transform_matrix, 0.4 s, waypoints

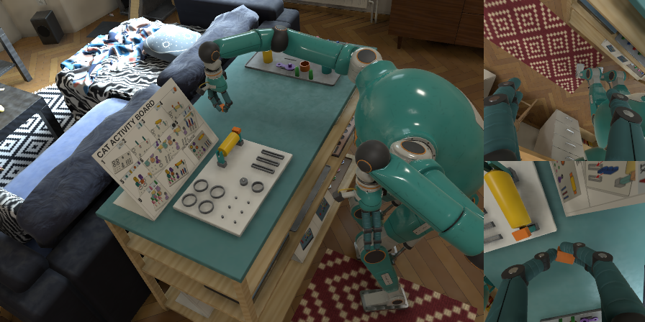R 613 -233 944, 0 -1 -100, 68 -73 0, 13, tips 0 -19 145, 12 2 144, -12 20 147. L 240 377 1008, 0 0 -100, 0 -100 0, 126, tips 0 75 145, 12 -74 147, -12 -74 147. Base. Camera 447 992 1923, 8 -69 -72, -99 4 -14
right matrix: 0.734 0.679 0.000 0.613 0.679 -0.734 -0.005 -0.233 -0.004 0.004 -1.000 0.944; gripper: 0.013; thumb: 0.000 -0.019 0.145; index: 0.012 0.002 0.144; middle: -0.012 0.020 0.147
left matrix: 1.000 0.000 0.003 0.240 0.000 -1.000 0.001 0.377 0.003 -0.001 -1.000 1.008; gripper: 0.126; thumb: 0.000 0.075 0.145; index: 0.012 -0.074 0.147; middle: -0.012 -0.074 0.147
base: 0.000 0.000 0.000

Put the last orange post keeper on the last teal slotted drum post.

right matrix: 0.734 0.679 -0.002 0.614 0.679 -0.734 -0.007 -0.232 -0.006 0.004 -1.000 0.944; gripper: 0.000; thumb: 0.000 -0.008 0.141; index: 0.012 0.000 0.143; middle: -0.012 0.006 0.142
left matrix: 1.000 0.000 0.002 0.242 0.000 -1.000 -0.001 0.378 0.002 0.001 -1.000 1.007
base: 0.021 0.055 -0.060
